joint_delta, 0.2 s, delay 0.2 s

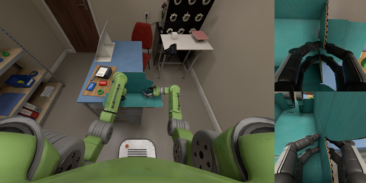R joints 12 2 31 52 101 -106 19, 546 -60 869, 20 90 -39, 98 -15 16, 0, tips 18 -6 143, 18 9 145, -18 6 143, -18 -8 143. L joints -13 -19 71 53 42 -135 -29, 474 142 883, 1 13 -99, 0 99 13, 0, tips 18 8 146, 18 -5 145, -18 -8 146, -18 6 146. Torso joints 734. Base. Head 0 57. Camera 97 -1 1567, 54 0 -84, 0 -100 0

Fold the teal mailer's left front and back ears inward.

R500506492492496501492500t500501500i500492497m500494498r500508497 L501511469497481530482500t501491496i500513494m500515494r500484492 T499
